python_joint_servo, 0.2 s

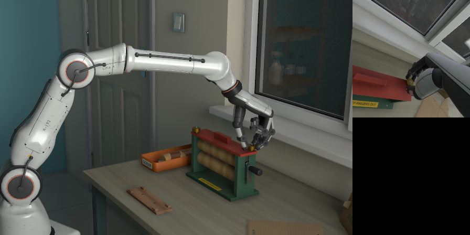R joints 40 22 75 -14 54 -15, 624 -436 942, 0 1 -100, 78 -63 -1, 17, tips 17 47 176, 34 83 177, 9 87 177, -14 58 83, -30 58 75. Torso joints 312. Base. Camera -839 -1187 1485, 78 56 -27, 58 -81 1
arm.servo_j([0.691, 0.381, 1.312, -0.239, 0.942, -0.261])
arm.gripper.move(0.017)
arm.move_thumb(0.017, 0.047, 0.176)
arm.move_index(0.034, 0.083, 0.177)
arm.move_middle(0.009, 0.087, 0.177)
arm.move_ring(-0.014, 0.058, 0.083)
arm.move_little(-0.030, 0.058, 0.075)
torso.move(0.312)
base.move(0.000, 0.000, 0.000)

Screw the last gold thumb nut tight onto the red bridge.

arm.servo_j([0.630, 0.384, 1.306, -0.515, 0.996, 0.148])
arm.gripper.move(0.002)
arm.move_thumb(0.026, 0.072, 0.167)
arm.move_index(0.031, 0.072, 0.173)
arm.move_middle(0.008, 0.075, 0.172)
arm.move_ring(-0.014, 0.059, 0.080)
arm.move_little(-0.030, 0.059, 0.073)
base.move(0.000, 0.000, -0.001)
